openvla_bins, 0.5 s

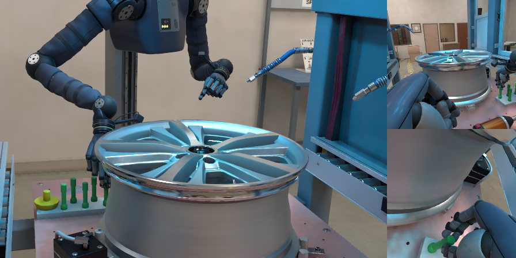R -252 152 1482, -5 96 27, 6 27 -96, 7, tips 15 36 124, 24 58 126, 6 59 125, -10 40 63, -21 39 57. L 30 -113 1829, -55 78 -31, -29 17 94, 0, tips 21 -44 80, 17 -47 124, 6 -44 74, -10 -40 66, -22 -39 60. Base. Camera 648, 5 -96 -27

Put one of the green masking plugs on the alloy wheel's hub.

129 76 115 119 133 132 0 128 128 128 127 127 128 128 126 128 128 128 124 128 128 126 128 128 128 128 128 128 0 128 128 128 128 128 128 128 128 128 128 128 128 128 128 128 128 128 128
